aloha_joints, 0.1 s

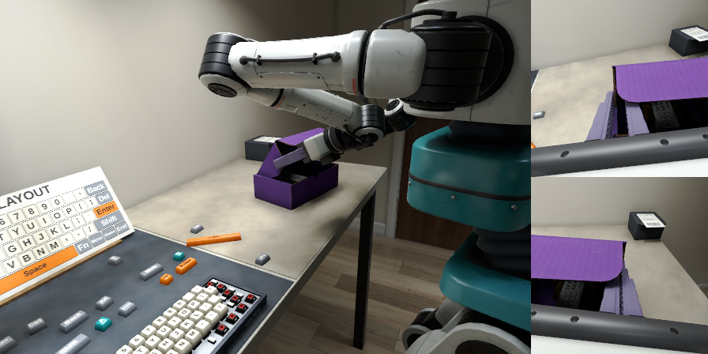R joints 93 22 -121 134 -165 100 126, 471 -85 113, 89 0 -46, -2 -100 -5, 2. L joints 94 20 -121 137 -161 106 130, 455 101 120, 89 5 -46, 8 -100 4, 18. Torso joints 330. Base. Camera -109 683 367, 69 -64 -33, -69 -72 -4
[1.637, 0.355, -2.119, 2.392, -2.810, 1.847, 2.262, 0.14, 1.620, 0.379, -2.117, 2.342, -2.873, 1.745, 2.196, 0.01, 0.330, 0.000, 0.000, 0.000]

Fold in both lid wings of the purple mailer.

[1.706, 0.285, -2.135, 2.457, -2.712, 1.907, 2.362, 0.14, 1.622, 0.377, -2.114, 2.334, -2.860, 1.743, 2.191, 0.00, 0.329, 0.000, 0.000, 0.000]
